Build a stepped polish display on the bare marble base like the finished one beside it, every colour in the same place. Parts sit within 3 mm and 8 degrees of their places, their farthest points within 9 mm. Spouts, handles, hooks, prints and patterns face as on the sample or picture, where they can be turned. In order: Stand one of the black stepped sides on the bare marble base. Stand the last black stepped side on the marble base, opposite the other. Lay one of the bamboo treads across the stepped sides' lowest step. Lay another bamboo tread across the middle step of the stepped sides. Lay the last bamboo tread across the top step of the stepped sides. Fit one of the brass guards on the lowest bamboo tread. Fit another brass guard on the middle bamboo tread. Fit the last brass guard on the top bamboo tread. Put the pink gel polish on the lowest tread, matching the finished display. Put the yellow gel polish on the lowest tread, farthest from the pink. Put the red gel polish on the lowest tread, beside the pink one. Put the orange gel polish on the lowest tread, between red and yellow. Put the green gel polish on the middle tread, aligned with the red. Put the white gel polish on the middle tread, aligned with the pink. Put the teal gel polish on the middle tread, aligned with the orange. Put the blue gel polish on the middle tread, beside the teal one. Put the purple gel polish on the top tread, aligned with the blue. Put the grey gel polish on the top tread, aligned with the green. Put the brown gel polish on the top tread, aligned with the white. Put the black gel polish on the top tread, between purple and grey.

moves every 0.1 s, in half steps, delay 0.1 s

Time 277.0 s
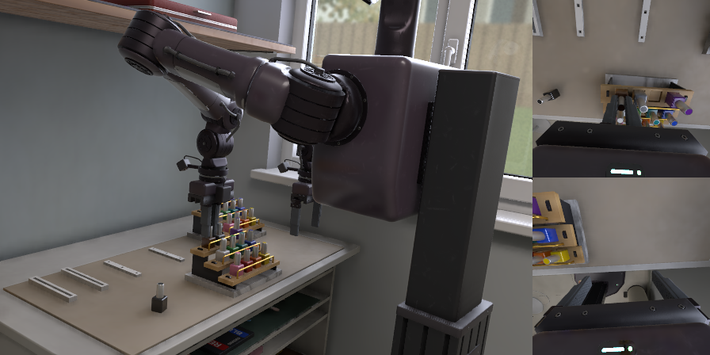C511 R533595571500600500552500585110e588491606 L473593537500600500556500583017e449490475

hold
hold
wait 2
L500482497
L500462497
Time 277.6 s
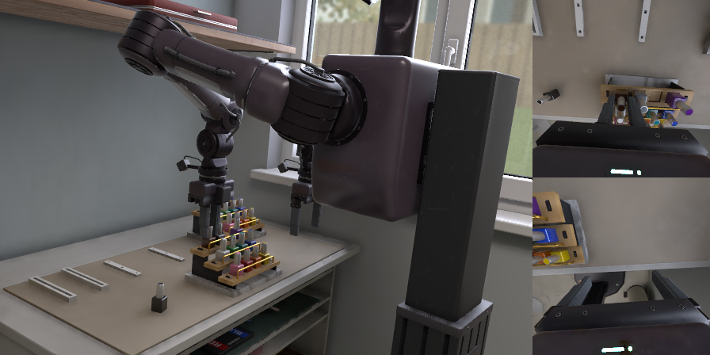C511 R533595571500600500552500585110e588491606 L473593537500600500556500583023e449490475

L500446494500498500500
L498442489
L493458474500496500500
L486480459500494500506
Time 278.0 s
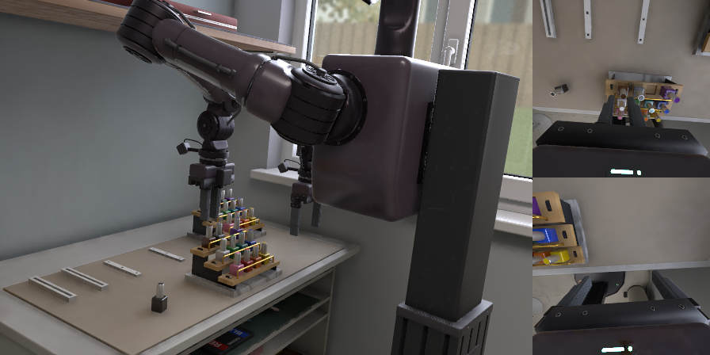C511 R533595571500600500552500585110e588491606 L472581535500600500555500584023e449485471

L478500437500490500500
L471512417500486500500e483506422
L467516407500486500500e487510411
L468518404500486500500e490516406
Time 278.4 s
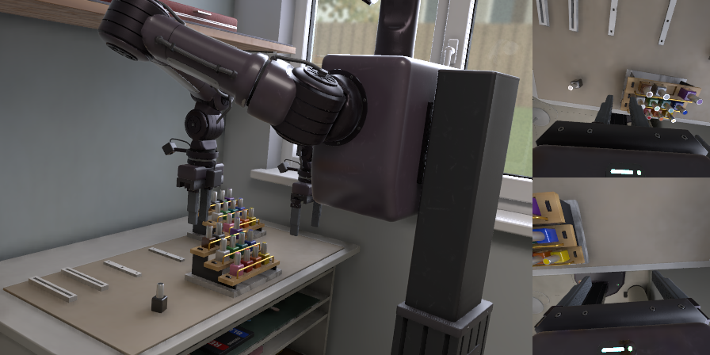C511 R532595572500600500552500585110e588491606 L467582521500600501547500588029e446484457

L468518404500484500500e496522400
L469518405500484500500e505524401
L473524413499488498500
L476532426499488498500
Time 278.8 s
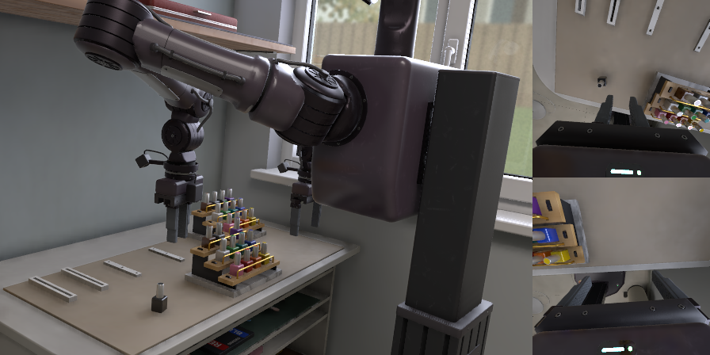C511 R532595571500600500552500585110e588491606 L459586500500600501537499593029e445489434

L481548445498490501500
L488558465e499542477
L496550483498498501500e495536494
L499536493e494526500
